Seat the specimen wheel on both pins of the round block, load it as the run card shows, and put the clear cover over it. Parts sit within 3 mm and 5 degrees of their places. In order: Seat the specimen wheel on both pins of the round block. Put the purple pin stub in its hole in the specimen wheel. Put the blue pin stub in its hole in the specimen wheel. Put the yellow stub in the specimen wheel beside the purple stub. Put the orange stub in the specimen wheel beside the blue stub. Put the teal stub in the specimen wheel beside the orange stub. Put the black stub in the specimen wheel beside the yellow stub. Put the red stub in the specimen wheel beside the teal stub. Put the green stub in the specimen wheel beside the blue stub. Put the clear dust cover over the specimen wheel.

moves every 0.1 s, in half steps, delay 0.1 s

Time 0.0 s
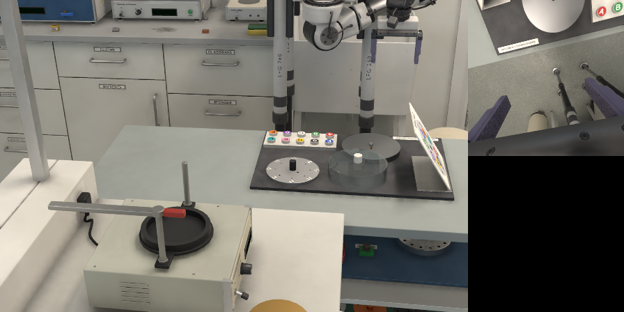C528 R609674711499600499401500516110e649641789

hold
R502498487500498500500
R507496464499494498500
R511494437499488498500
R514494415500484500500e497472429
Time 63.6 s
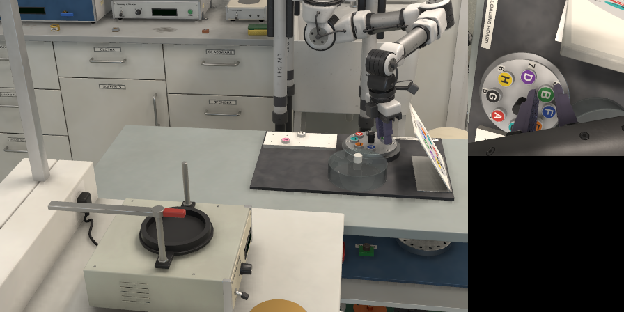C528 R596714664512599504535500406024e643648734

R500498500
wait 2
R497506499
R495512497
R495514497
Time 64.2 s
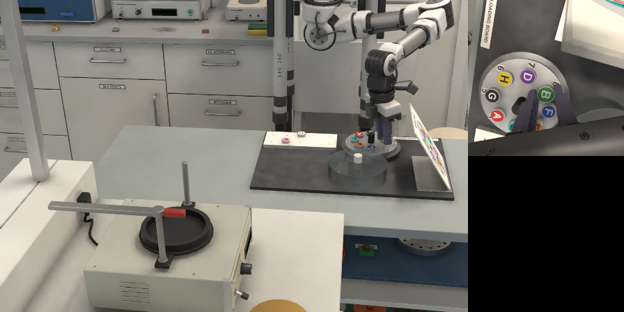C528 R595715664512599504535500406024e643648734

R497512499
R498510501
R498512501
R500514500
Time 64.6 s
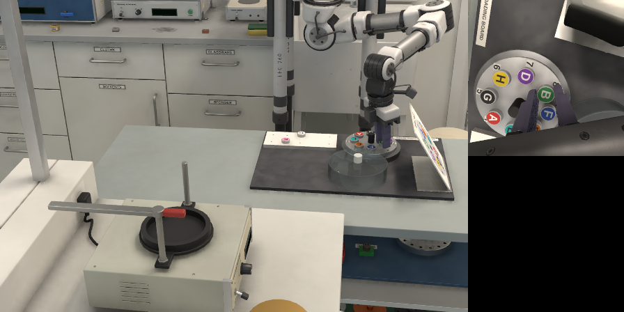C528 R595717664512599504535500406024e643649733

R500512500
R500508500
hold
hold
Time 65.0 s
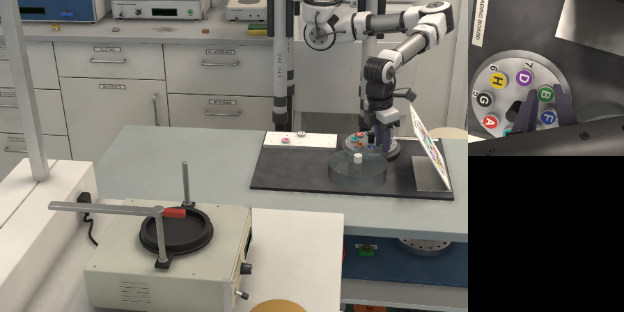C528 R595719664512599504535500406024e643650733

hold
R500500500500500500510
R500500500500500500508
hold
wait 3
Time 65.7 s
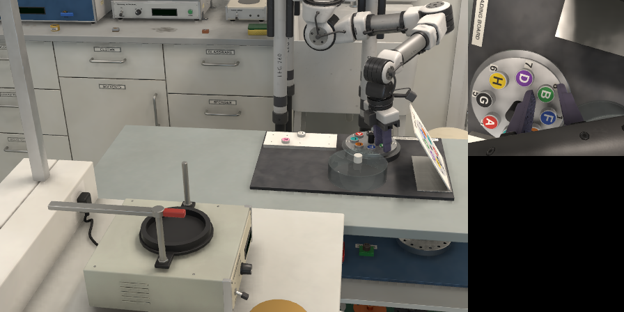C528 R595719664512599504535500406032e643650733

R500492500
R500478500
R496460495
R492444488e492482494
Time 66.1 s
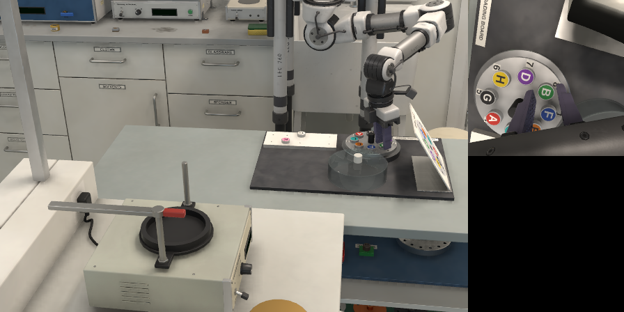C528 R595714663512599504535500406032e643648733

R478446472499500504500
R460464448498500507500
R448482433496500508503
R442494429496502508500
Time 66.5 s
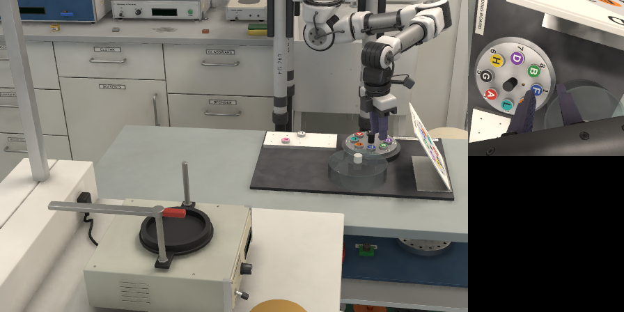C528 R589706656508600503535500406032e640646728

R443500430497502509504
R446504434496502508500
R456504445496502506500
R468506460497502505500
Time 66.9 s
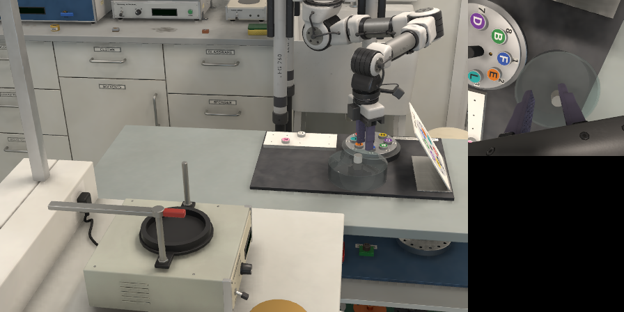C528 R576706640502600501533500406036e629649713

R482506477
hold
hold
hold
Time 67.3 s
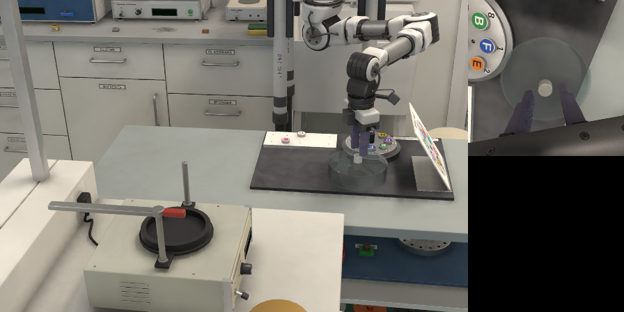C528 R573707637500600500533500406036e627650710

hold
R498514501
R496526499
R496532501
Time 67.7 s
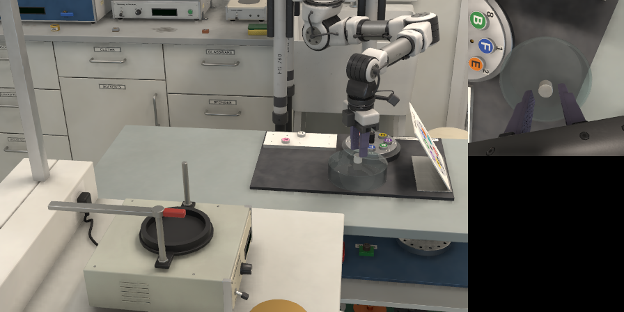C528 R573710637500600500533500406036e627652710

R498528501
R500516500
hold
hold
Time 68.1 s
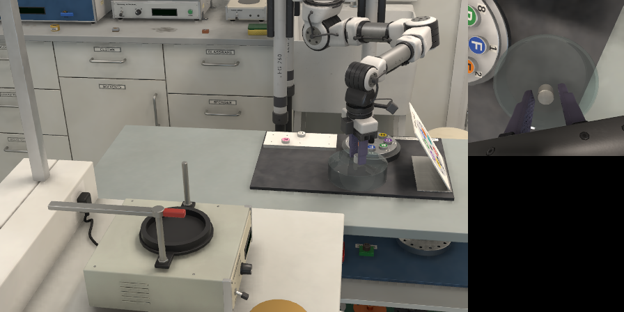C528 R573713637500600500533500406036e627653710

R500500500500500500482
hold
hold
hold
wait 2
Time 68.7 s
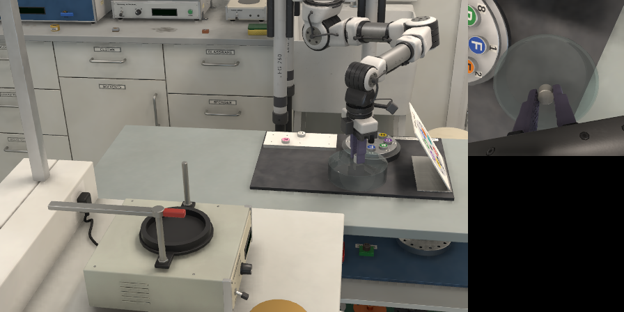C528 R573713637500600500533500406022e627653710

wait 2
R500476500
R500452500
R503434501
R505428509
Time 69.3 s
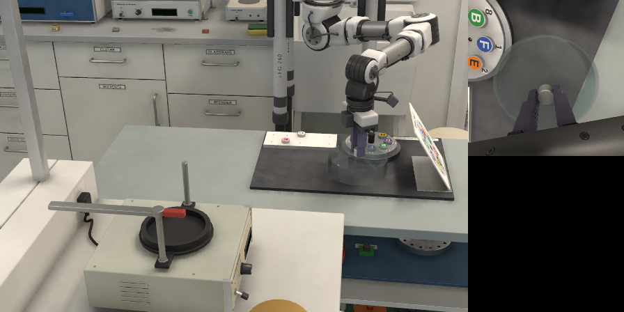C528 R573705637500600500533500406022e627649710

R511426526
R520432548
R531456568
R536482583
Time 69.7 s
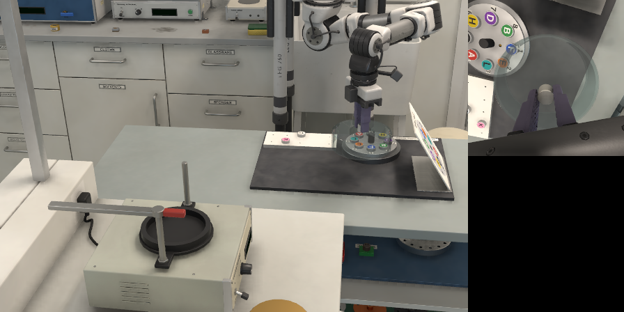C528 R577692647501600500533499406022e632642719

R537498591
R537502593
R536506589
R533516580501500502500
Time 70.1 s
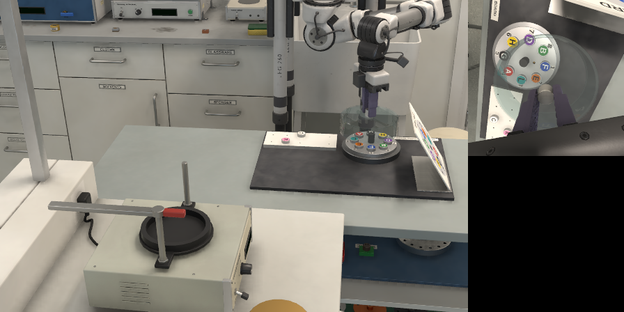C528 R585692666501600499533499406022e642642736

R522540554
R508558525
R502554506
R501538502
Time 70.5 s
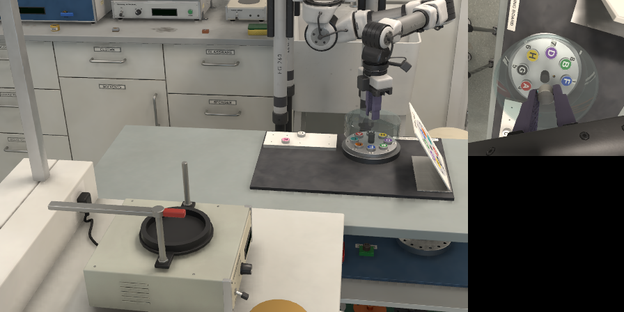C528 R588701673500600500533500406022e646646743

R501518502
hold
R500500500
hold
R500500500
R498504501
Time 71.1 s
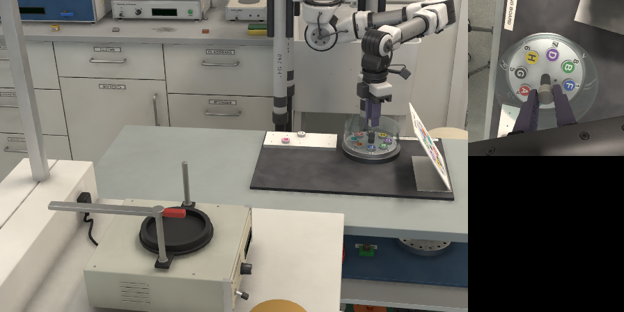C528 R588705673500600500533500406022e647648743

R496508501
R498512501
R500514500
R500516500
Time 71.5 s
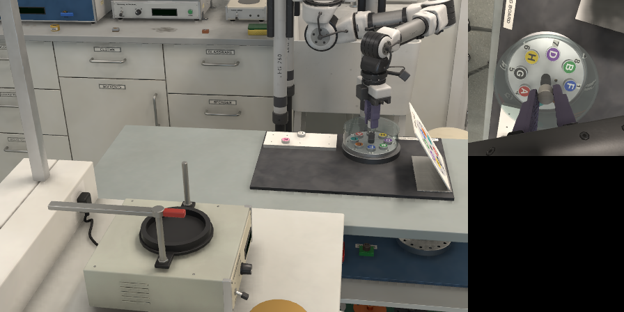C528 R588706673500600500533500406022e647649742

R498514501
hold
R500502500
hold
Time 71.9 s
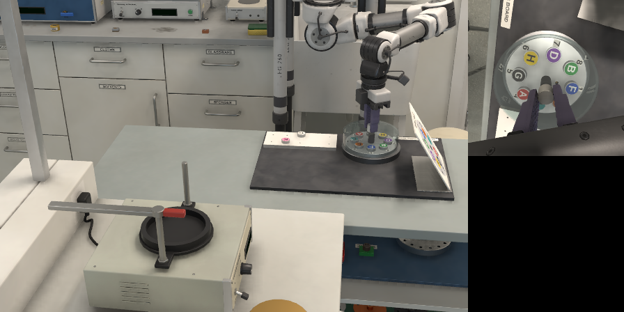C528 R588709673500600500533500406022e647650742

hold
R502502499500500500518
hold
hold
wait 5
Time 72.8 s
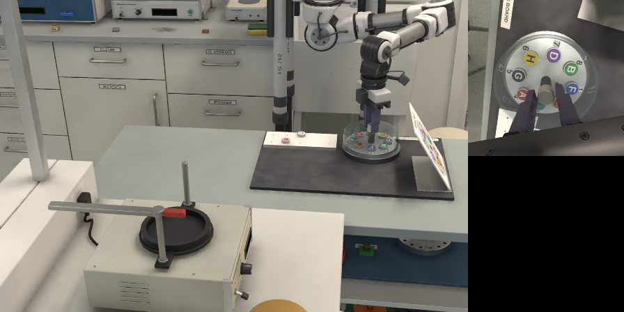C528 R588709673500600500533500406040e647650742

R500488500
R500468500
R499448504500500500518
R496434514
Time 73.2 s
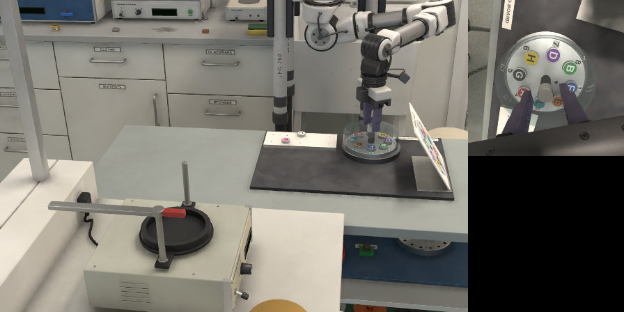C528 R588706673500600500533500406040e647649742

R494430534500500500521
R490436558
R489446575500500500514
R489458580
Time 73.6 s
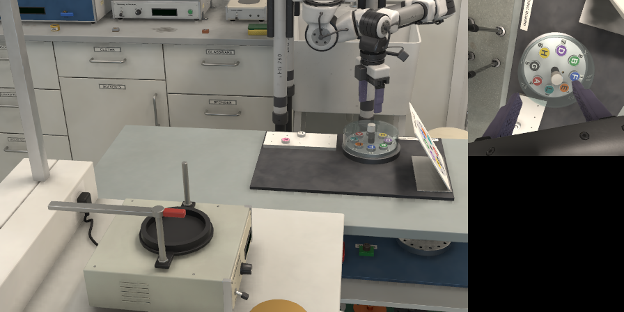C528 R587692681500600499533499406074e647642748

R489470569502498499505
R492480551
R496488531
R498496513
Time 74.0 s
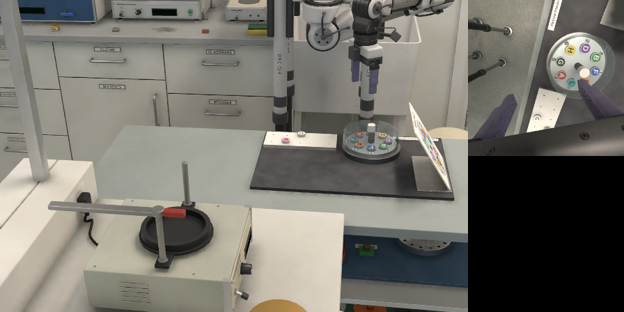C528 R584685696501600500534499406090e648638759

hold
R500500500
hold
hold
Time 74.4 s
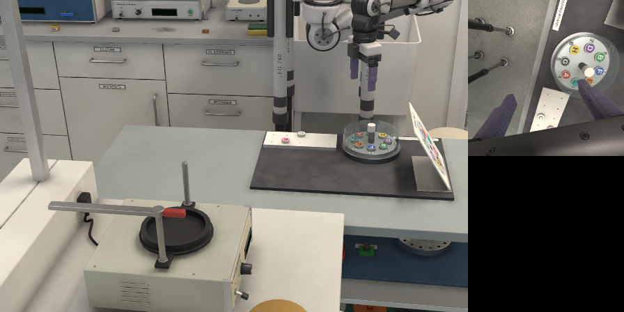C528 R584684697501600500534500406090e648638760

hold
hold
hold
hold
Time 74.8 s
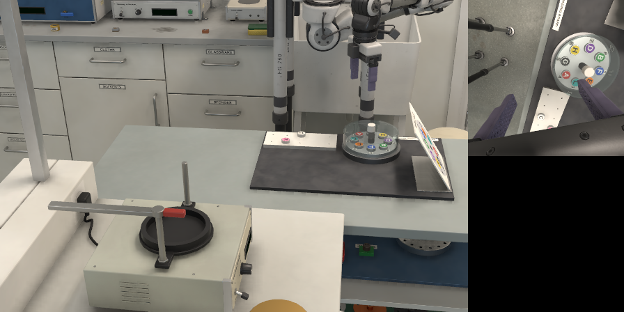C528 R584684697500600500534500406090e648638760

hold
hold
hold
hold
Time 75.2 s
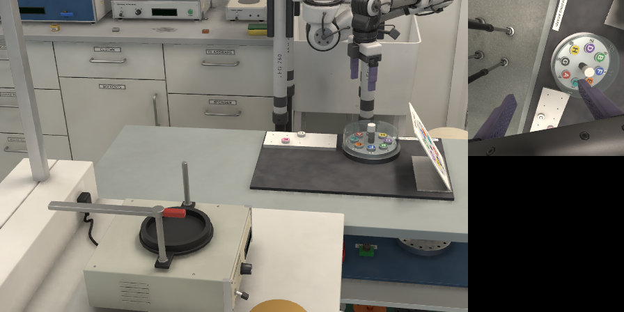C528 R584684697500600500534500406090e648638760

done
